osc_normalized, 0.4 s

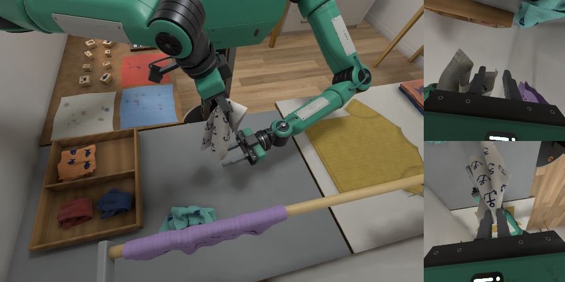R 518 -169 366, 1 42 -91, -100 1 0, 10. L 566 -167 165, 18 -98 -8, 98 18 -2, 33. Base. Camera 826 -283 719, -50 15 -85, 24 97 3

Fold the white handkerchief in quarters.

[0.000, 0.000, 0.000, 0.000, 0.000, 0.000, 0.89, 0.017, -0.052, -0.022, 0.000, 0.000, 0.000, 0.46, 0.000, 0.000, 0.000]
